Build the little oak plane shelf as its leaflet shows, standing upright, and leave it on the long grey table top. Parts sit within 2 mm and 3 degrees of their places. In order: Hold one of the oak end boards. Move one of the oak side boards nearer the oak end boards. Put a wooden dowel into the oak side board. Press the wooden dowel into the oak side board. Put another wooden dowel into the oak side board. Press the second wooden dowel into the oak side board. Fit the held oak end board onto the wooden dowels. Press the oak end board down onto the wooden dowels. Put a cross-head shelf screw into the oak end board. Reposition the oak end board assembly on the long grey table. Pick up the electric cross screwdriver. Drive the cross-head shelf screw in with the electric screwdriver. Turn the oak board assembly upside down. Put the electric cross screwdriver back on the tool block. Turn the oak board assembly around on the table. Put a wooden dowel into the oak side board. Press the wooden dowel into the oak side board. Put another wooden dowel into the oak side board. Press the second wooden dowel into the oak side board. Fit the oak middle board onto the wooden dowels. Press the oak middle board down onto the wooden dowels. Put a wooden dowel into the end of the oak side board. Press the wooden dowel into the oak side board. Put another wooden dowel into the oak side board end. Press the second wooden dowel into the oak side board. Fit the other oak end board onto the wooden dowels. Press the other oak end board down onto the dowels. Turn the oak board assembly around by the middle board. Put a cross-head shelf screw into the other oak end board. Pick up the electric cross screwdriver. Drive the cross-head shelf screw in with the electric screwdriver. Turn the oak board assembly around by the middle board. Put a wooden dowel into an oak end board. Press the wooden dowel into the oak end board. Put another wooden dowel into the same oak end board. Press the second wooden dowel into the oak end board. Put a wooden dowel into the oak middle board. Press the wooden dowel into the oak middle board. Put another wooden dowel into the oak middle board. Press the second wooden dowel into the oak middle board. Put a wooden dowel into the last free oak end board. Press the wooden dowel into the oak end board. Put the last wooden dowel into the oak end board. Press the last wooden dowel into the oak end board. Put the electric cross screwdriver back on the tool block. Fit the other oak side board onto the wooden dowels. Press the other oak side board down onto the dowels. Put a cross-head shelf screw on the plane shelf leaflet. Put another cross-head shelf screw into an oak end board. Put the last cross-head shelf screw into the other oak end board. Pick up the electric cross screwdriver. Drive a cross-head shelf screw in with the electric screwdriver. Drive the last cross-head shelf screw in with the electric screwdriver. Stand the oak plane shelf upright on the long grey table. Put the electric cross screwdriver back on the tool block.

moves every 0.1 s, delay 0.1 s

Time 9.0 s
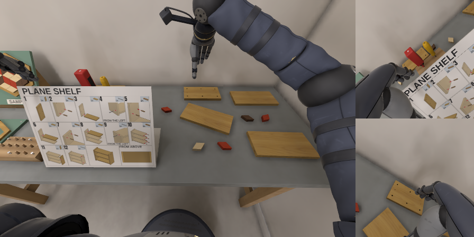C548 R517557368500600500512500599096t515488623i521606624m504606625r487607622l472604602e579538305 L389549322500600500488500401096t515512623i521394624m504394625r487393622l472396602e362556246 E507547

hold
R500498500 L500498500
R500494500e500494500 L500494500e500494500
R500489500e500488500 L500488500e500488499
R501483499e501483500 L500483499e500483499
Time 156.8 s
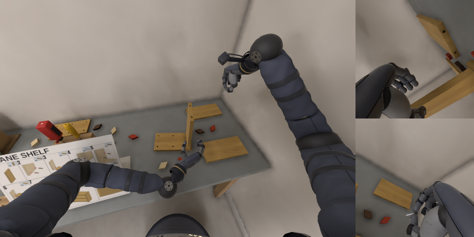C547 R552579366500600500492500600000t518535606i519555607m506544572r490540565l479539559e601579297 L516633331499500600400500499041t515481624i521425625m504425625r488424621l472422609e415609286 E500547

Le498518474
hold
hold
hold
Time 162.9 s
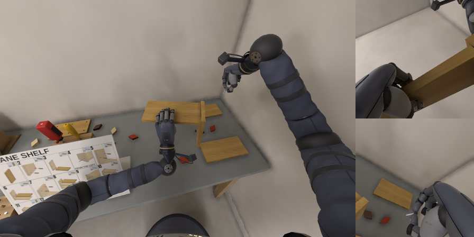C547 R552579366500600500492500600000t518535606i519555607m506544572r490540565l479539559e601579297 L492598349506500600515599499009t513469624i521446624m503444624r487443621l473442609e417620272 E500547

L490498498499501475500i498522488m501512494
L489498498498501475500e512507495
L489499497498501474500e511506495
L489499497498500474500e512507493
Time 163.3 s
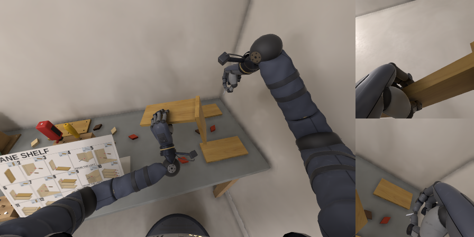C547 R552579366500600500492500600000t518535606i519555607m506544572r490540565l479539559e601579297 L487598348508500600549587496009t511470624i521447624m504444624r487441621l473440610e421623269 E500547

L490501497498500475500t511444462i498520489e512507491
L490505497498501475500e511507490
L490507497498501474500e510507490
L489508497498501474500e509507490
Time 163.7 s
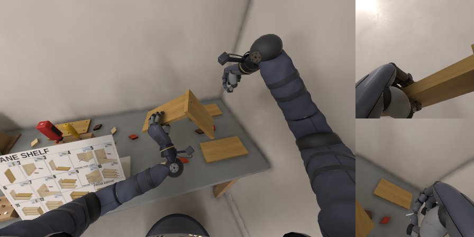C547 R552579366500600500492500600000t518535606i519555607m506544572r490540565l479539559e601579297 L483600347509500600577563493009t510470624i521448623m504444624r487441621l473439610e426626266 E500547

L489507497498501476500t513443462i498519489m501511494r502512495l501508498e508506490
L490506497498500477500e507505490
L492505498498500480500
L494505498499501484500
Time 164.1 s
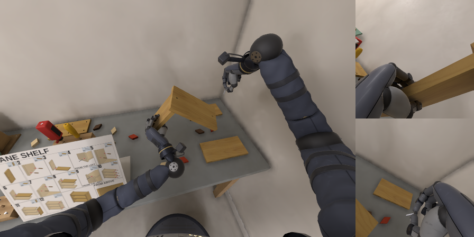C547 R552579366500600500492500600000t518535606i519555607m506544572r490540565l479539559e601579297 L478604346510500600594533491009t511470624i521447623m505444624r488441621l473440610e428629261 E500547

L495503498499501488500t513443462i498519490r500511495l501508497
L497501498499500491500
L499500499t514443461m500511495
hold
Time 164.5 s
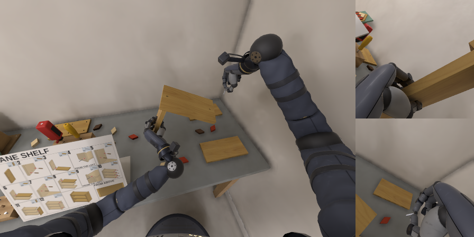C547 R552579366500600500492500600000t518535606i519555607m506544572r490540565l479539559e601579297 L477605346511500599598519490009t511470624i521447624m505444624r487442621l472441609e430630258 E500547

hold
L500498499500500498500
hold
R490500498500499500500 L500505503499500496500
